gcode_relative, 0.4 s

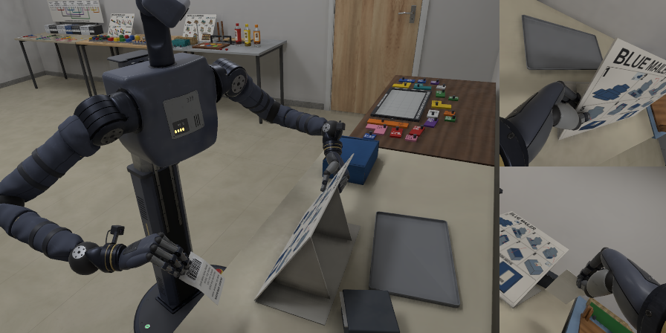R 412 -269 949, 65 51 -56, 44 34 83, 0, tips 14 40 123, 17 51 125, 4 50 125, -12 44 120, -28 49 109. L 431 276 876, -5 -90 -43, -84 -19 50, 0, tips 16 -40 124, 22 -53 126, 4 -53 125, -12 -53 121, -27 -50 109. Base. Camera 990 -619 1543, -62 62 -48, 73 68 -6

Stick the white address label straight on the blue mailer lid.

T2 G91 G1 X16.8 Y-60.8 Z0.4 A0.0 B0.0 C-0.6 S0.2
